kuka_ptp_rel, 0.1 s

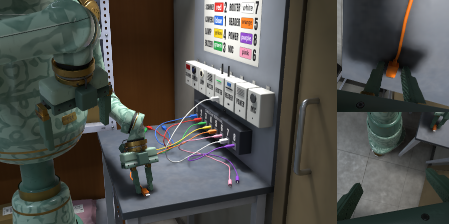R joints 75 59 -69 114 -114 116 -142, 358 -233 1165, -24 26 -93, 39 91 16, 110. L joints -6 23 -34 108 37 -80 20, 303 128 837, 28 -23 -93, 65 76 1, 30. Torso joints 482. Base. Camera 766 -740 1394, -38 88 -30, 92 39 -2

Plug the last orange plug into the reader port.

R: PTP_REL {A1 0.01, A2 -0.02, A3 -0.02, A4 -0.07, A5 -0.01, A6 0.01, A7 -0.05}
